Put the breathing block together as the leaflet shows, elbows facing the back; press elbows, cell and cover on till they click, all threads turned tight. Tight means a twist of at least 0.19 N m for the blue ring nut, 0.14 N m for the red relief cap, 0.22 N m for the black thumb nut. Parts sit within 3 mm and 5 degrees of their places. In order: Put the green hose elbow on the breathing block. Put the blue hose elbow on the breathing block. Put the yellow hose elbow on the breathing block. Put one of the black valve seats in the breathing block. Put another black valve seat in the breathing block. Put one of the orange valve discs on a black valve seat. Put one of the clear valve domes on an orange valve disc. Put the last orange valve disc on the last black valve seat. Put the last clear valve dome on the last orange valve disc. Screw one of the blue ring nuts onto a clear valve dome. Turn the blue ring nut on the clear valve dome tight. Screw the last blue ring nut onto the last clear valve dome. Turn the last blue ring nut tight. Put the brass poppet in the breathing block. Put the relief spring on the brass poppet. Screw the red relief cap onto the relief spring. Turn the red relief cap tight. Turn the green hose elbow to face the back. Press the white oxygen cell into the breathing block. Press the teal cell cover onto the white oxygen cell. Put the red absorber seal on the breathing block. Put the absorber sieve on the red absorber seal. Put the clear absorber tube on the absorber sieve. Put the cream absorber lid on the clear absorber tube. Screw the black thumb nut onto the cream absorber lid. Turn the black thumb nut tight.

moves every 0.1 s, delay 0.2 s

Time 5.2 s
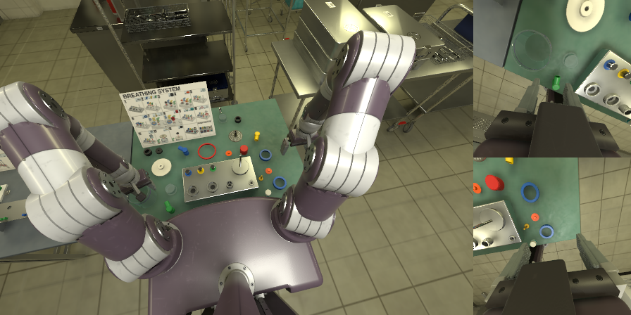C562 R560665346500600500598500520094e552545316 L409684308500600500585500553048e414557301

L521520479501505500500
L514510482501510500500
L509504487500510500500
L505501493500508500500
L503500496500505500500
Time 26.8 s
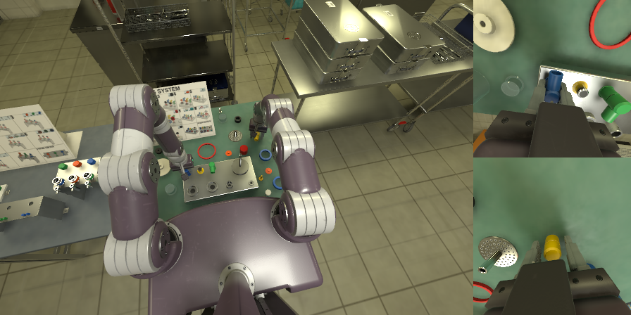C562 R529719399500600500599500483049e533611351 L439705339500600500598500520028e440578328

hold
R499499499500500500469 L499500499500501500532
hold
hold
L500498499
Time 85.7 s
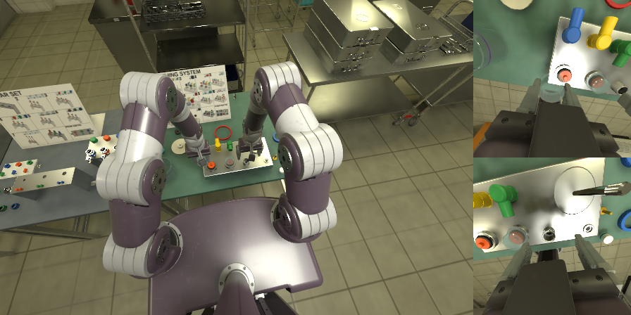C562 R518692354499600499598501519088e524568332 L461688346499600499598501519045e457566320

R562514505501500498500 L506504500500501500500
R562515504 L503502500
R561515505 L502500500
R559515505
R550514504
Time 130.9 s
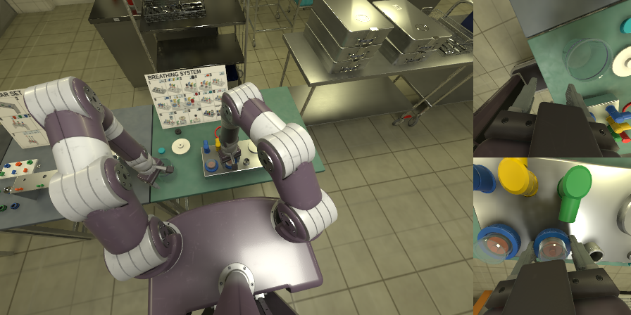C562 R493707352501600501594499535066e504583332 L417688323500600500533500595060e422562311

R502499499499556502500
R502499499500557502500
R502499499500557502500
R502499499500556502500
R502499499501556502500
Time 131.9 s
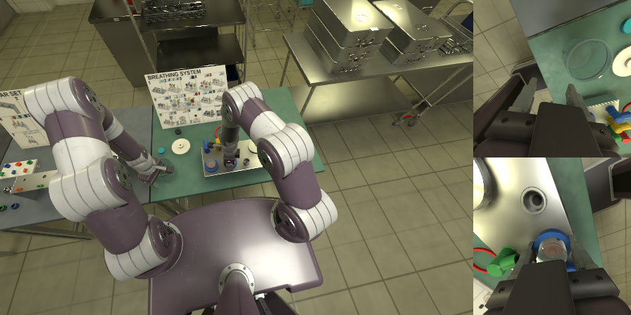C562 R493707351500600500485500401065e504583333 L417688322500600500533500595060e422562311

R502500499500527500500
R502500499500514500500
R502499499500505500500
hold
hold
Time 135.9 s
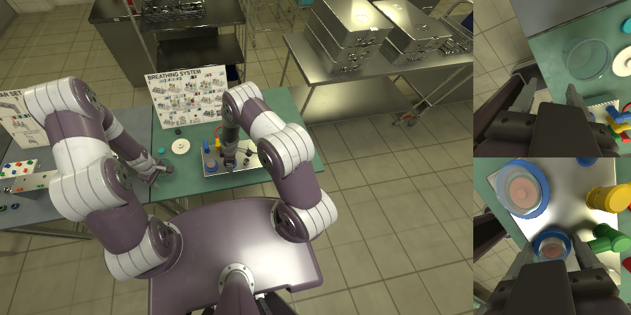C562 R493707352499600500496500600078e504583333 L417688323500600500533500595060e422562311

hold
hold
hold
R501500500500500500484
hold
hold
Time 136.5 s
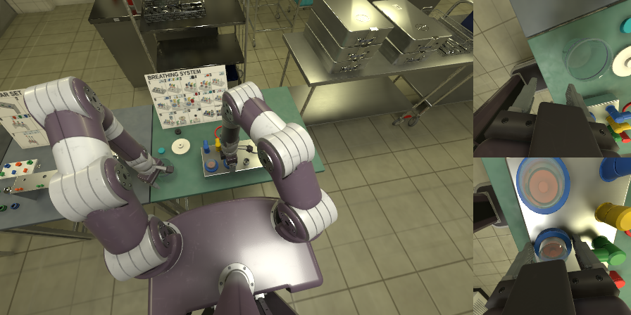C562 R493707351499600501476499597078e504583333 L417688323500600500533500595060e422562311

R501499499
hold
R501499499500502500495
R501499499500509500500
R501499499500519500500
R501499499499535500500
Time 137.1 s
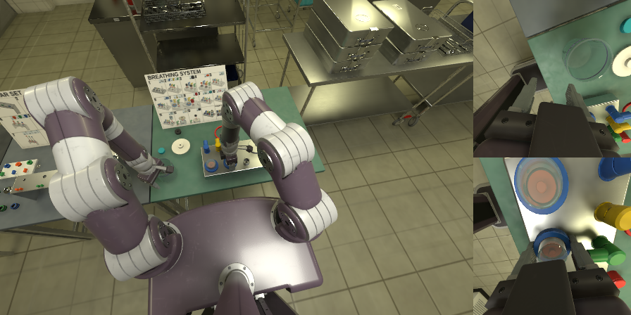C562 R493707352499600501479499598065e504583333 L417688322500600500533500595060e422562311

R501499499499548500500
R501499499499554501500
R501499499499555501500
R501499500499556501500
R501499500499556501500
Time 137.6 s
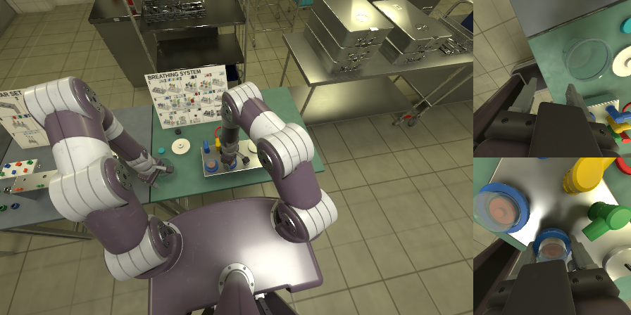C562 R493707352500600501552499585065e504583333 L417688323500600500533500595060e422562311

R501499500499556501500
R501499500499556502500
R501499500499557502500
R501499500499557502500
R502499500500557502500
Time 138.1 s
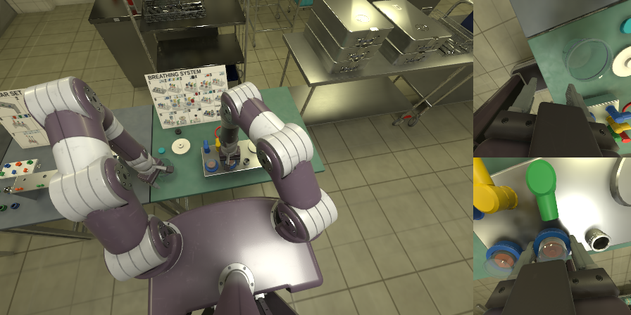C562 R493707351501600500600499499065e504583333 L417688323500600500533500595060e422562311

R502499500500556502500
R502499500500552502500
R503499500501546501500
R503499500501535501500
R503499500501524501500
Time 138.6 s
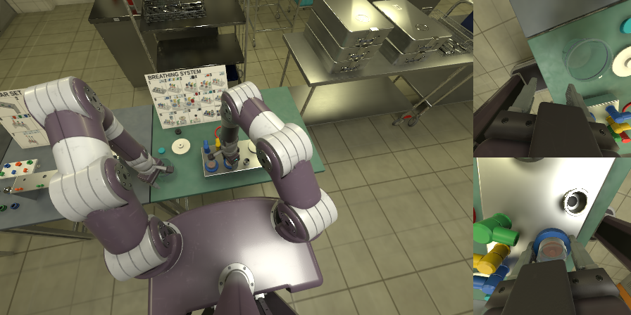C562 R493707351500600499554499416065e504583333 L417688323500600500533500595060e422562311

R503499500501515501500
R503499500501509500500
R503499499501505500500
hold
hold
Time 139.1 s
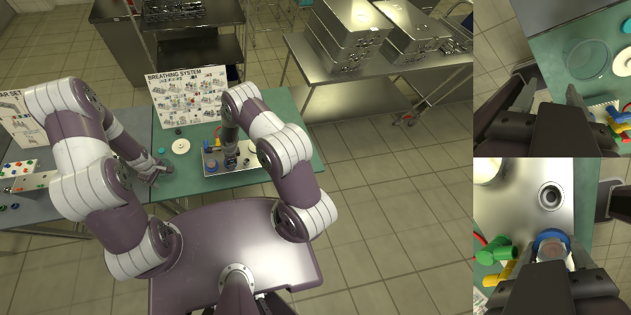C562 R493707351500600499522499402065e504583334 L417688323500600500533500595060e422562311

hold
hold
R503499499501508500500
R503499499501517500500
R503499499500527500500
R503499499500532500500
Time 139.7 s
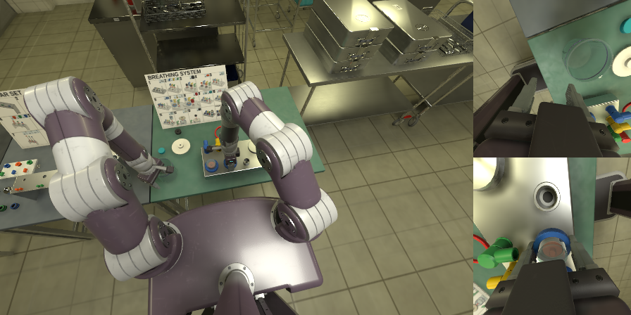C562 R492707351500600500513500401065e504583333 L417688322500600500533500595060e422562311

R503499499500529500500
R503499499500521500500
R503499499500513500500
R503499499500508500500
hold
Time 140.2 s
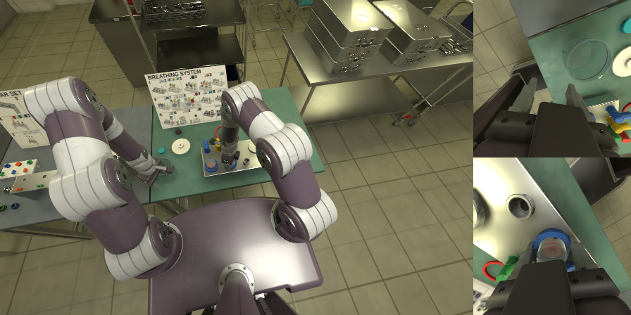C562 R492707352500600500468500405065e504583333 L417688322500600500533500595060e422562311

hold
R503499499500501500500
hold
hold
R503499499500506500500
R503499499500513500500
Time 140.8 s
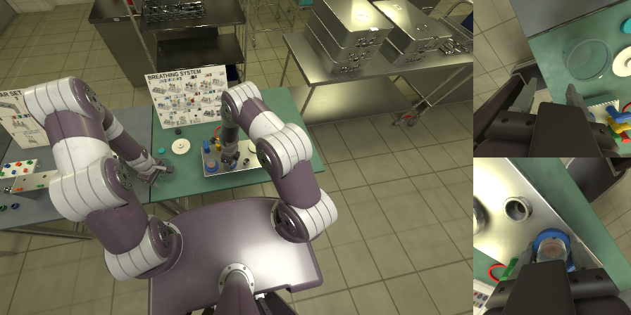C562 R493707352500600500463500407065e504583333 L417688322500600500533500595060e422562311

R503499498500520500500
R503499498500523500500
R503498498500521500500
R502498499500517500500
R502499499500513500500
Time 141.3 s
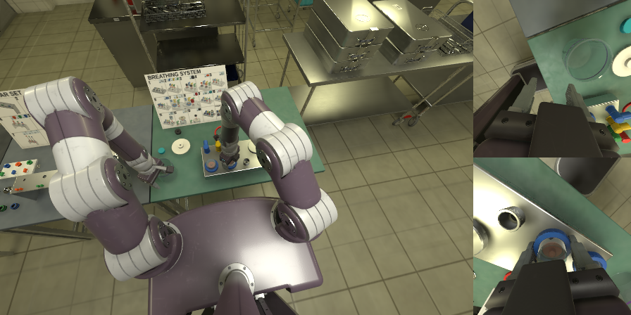C562 R492707351500600500439500421066e504583333 L417688322500600500533500595060e422562311

R501499500500509500500
R501499500500506500500
hold
hold
hold
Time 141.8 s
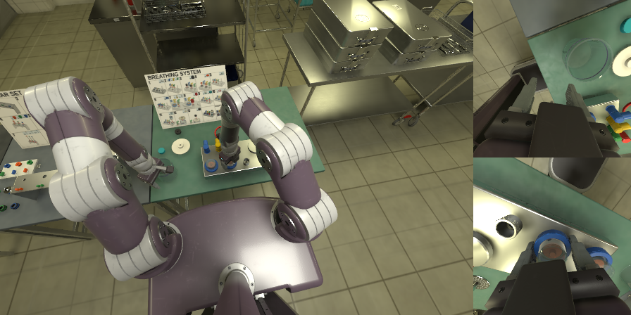C562 R493707351500600500429500429067e504583334 L417688323500600500533500595060e422562311

hold
R501499500500503501514
hold
hold
R501498499500501500500
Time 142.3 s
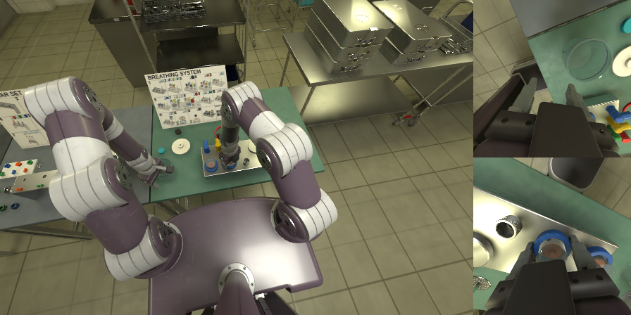C562 R493707352500600500428500430081e504583334 L417688323500600500533500595060e422562311

R500492499
R501485498500499500500
R504477496500496500500
R509473494500490500500
R522477492500480500500
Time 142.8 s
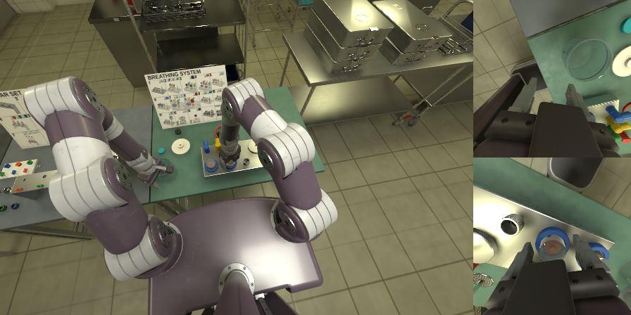C562 R493703351500600500428500430081e504580333 L417688322500600500533500595060e422562311

R536484492500471499500
R550494500500472499500
R559502510500477500500
R564507516500480499500
R565508519501479499500
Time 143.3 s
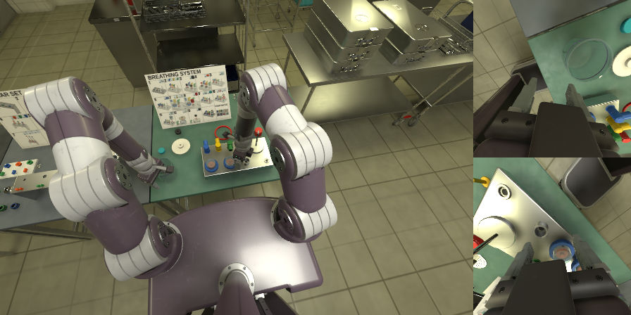C562 R510695350499600500461500408081e515570332 L417688323500600500533500595060e422562311

R565509520501478499500
R562509521500478499500
R554508519500480499500
R544507516501483499500
R530505511501488498500
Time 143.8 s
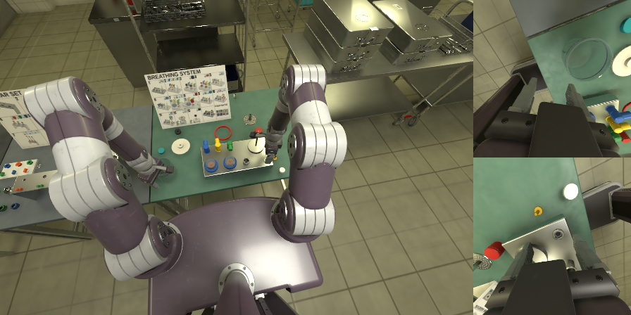C562 R541699360499600500499500400081e540574339 L417688323500600500533500595060e421562311

R519503507501492498500
R511501503500495499500
R506500501
R503499500
hold
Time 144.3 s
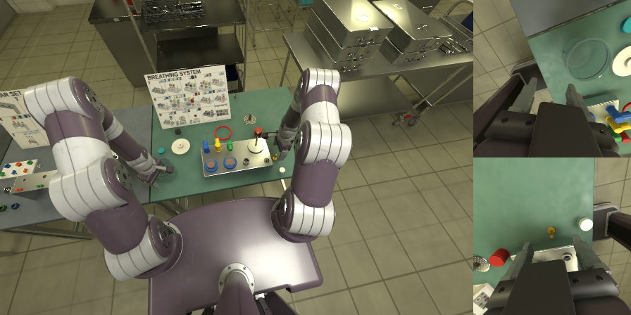C562 R553701365499600500517500401081e550578341 L417688322500600500533500595060e421562311

hold
hold
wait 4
R499499499
hold
hold
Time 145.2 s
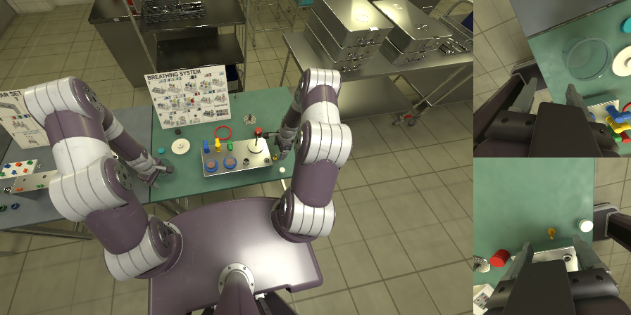C562 R554701365500600500516500401081e551578341 L417688322500600500533500595060e421562311

hold
R500500499500500500460
R500500499500500500460
R500499499500500500465
R500500499
R499505499501499500500
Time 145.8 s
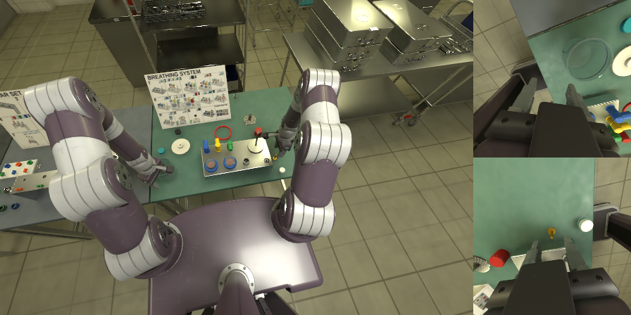C562 R553702365500600500517500401041e550578341 L417688322500600500533500595060e421562311

R498512500
R497520500500498500500
R497525499
R498522499500499500500
R499516499
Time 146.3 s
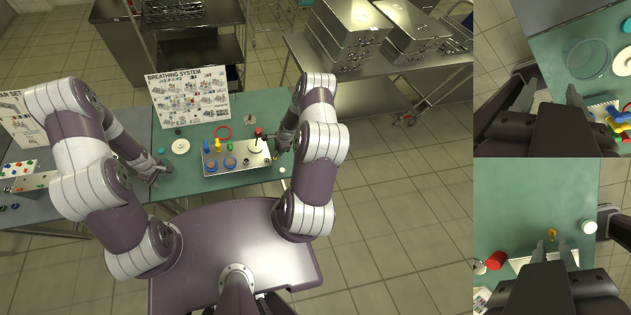C562 R553707365500600500518500402028e550583343 L417688323500600500533500595060e421562311

R500508499
hold
hold
hold
R500499499500500500472
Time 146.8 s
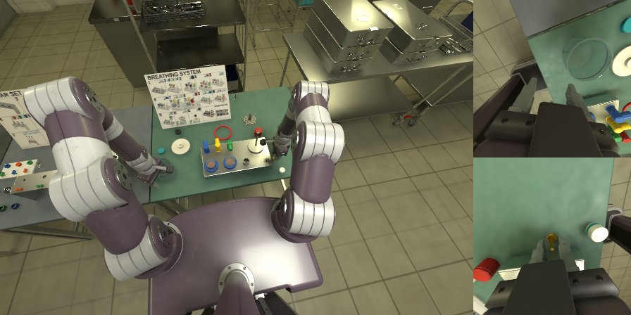C562 R552714365500600500519500402028e550590345 L417688322500600500533500595060e421562311

hold
hold
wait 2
R500498499
R500492499
R500485499500498500500
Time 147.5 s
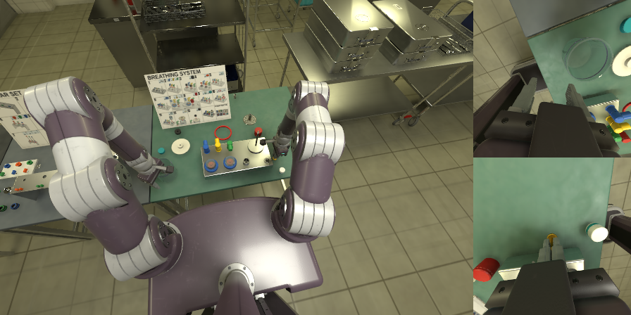C562 R552714365500600500519500402006e550590344 L417688322500600500533500595060e421562311

R503474499500491500500
R505465498500483500500
R499464496500474499500
R489468493500466499500
R474475490499462499500
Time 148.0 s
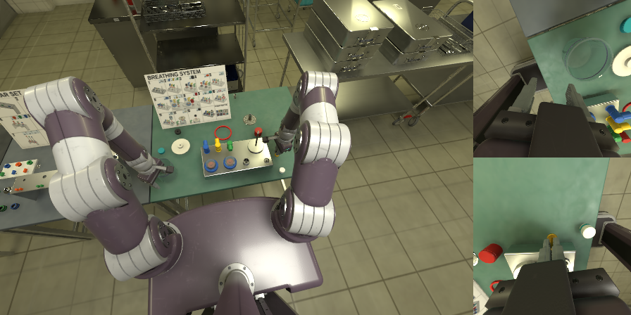C562 R553702365500600501536501407006e550581342 L417688322500600500533500595060e421562311

R463480488499461500500
R457485487499461500500
R455488487500461500500
R454490486500461500500
R454492485499462500500
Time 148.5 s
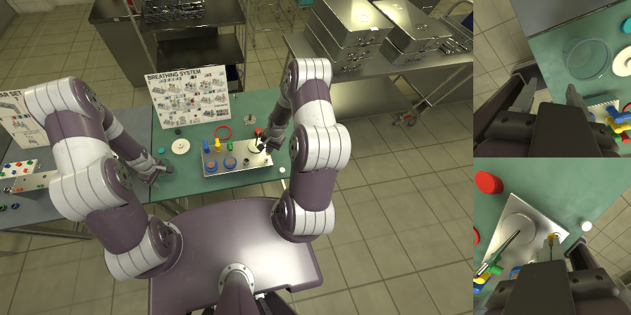C562 R537691360501600500587500451006e540569336 L417688322500600500533500595060e422562311

R459496487499466501500
R466499489500472501500
R476501492500480501500
R485501495500487500500
R492501497500493500500
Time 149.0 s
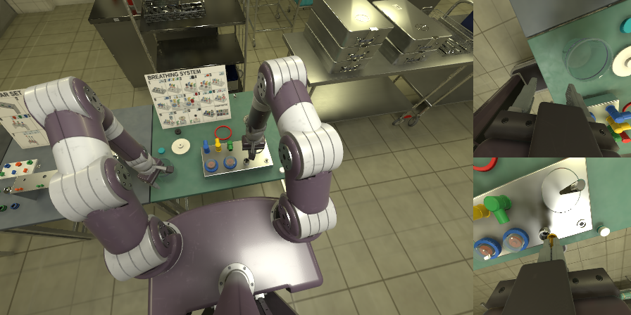C562 R517689354501600501600499509006e524565332 L417688323500600500533500595060e422562311

R495501498500496501500
hold
hold
R501499499500500500500
hold
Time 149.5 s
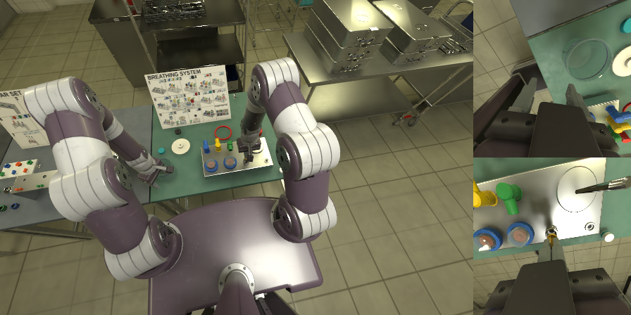C562 R513690353500600500598500519006e520566331 L417688323500600500533500595060e422562311

hold
R500505498
R500510497
R500513497
R500514498500500500500
R500514499
R501514499
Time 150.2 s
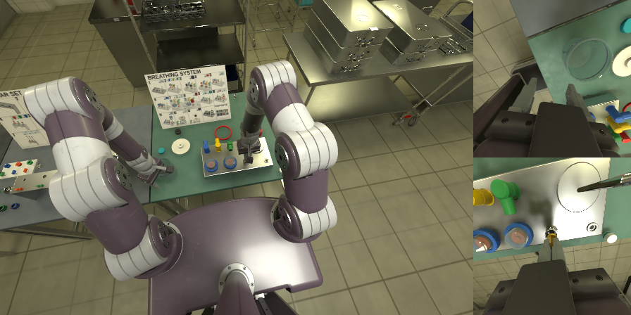C562 R513693353500600500598500519006e520569333 L417688323500600500533500595060e422562311

R501513499
R501510499
R501505499
hold
hold
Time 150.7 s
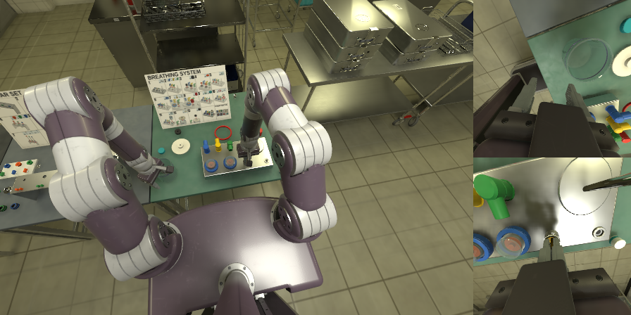C562 R513701352500600500598500519006e519576336 L417688322500600500533500595060e422562311

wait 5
R501499499500500500540
R501499499500500500540
R501499499500500500540
R501499499500500500521
R501494499
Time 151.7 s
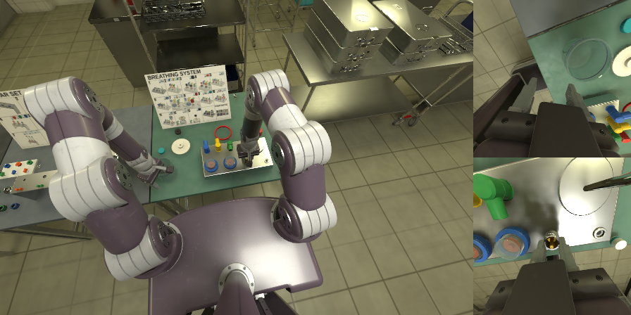C562 R513701352500600500598500519043e519576336 L417688322500600500533500595060e422562311

R501486500
R502475501
R505466502
R510457506
R515452509
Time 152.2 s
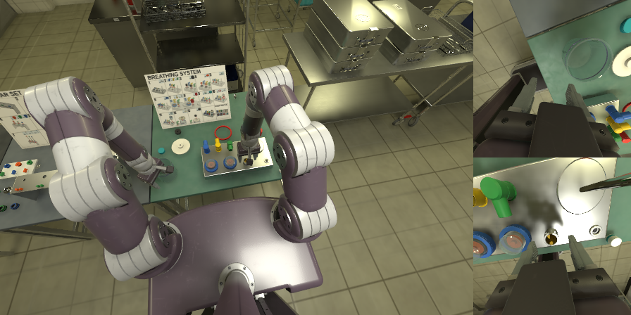C562 R513696353500600500598500519064e520571334 L417688322500600500533500595060e422562311

R516453510
R514459508499500499500
R510471505
R506482503
R503491501
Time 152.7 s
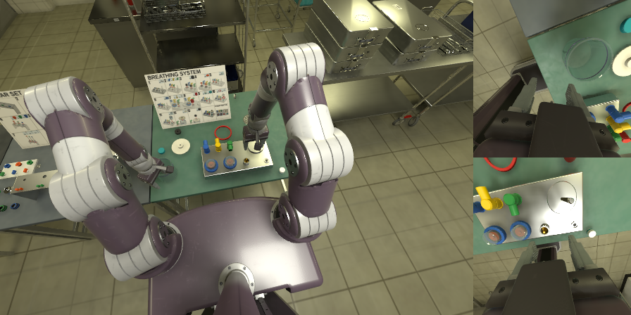C562 R519673357500600500598500519064e527554325 L417688323500600500533500595060e421562311

hold
hold
hold
B502499500
B508496500
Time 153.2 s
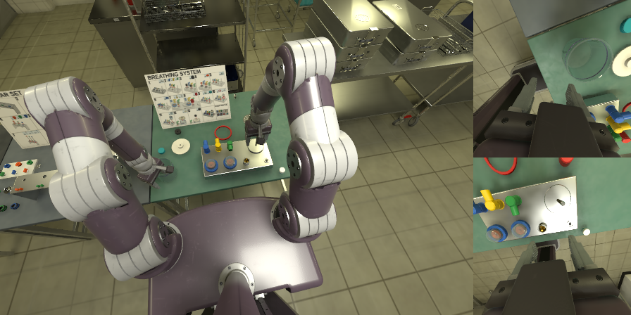C562 R521668358501600500598499519064e529551323 L417688323500600500533500595060e422562311

B516491500
B524487500
B532483500
B540479500
B547475500
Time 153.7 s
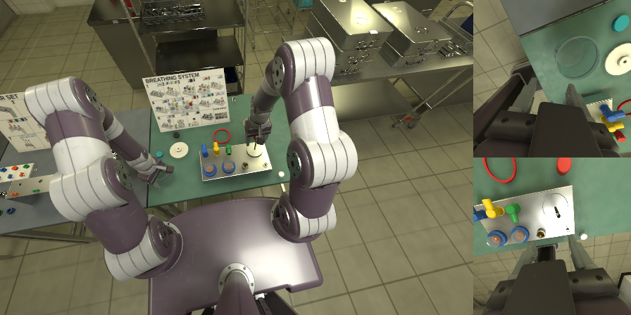C562 R521668359501600500598499519064e529551322 L417688323500600500533500595060e421562311

B552472500
B556470499
B559468499
B561467500
B562467500
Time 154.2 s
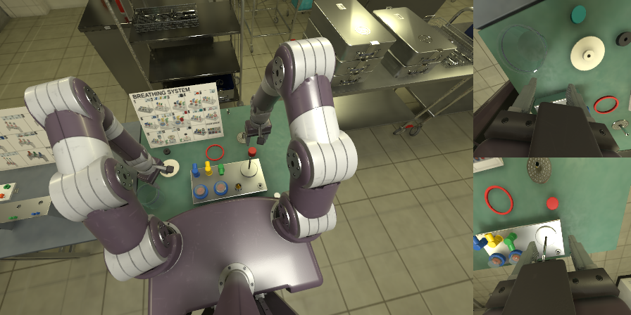C562 R521668359501600500598499519064e528551320 L417688323500600500533500595060e421562308

B562467500
B560467500
B557469500
B553472499
B548474499
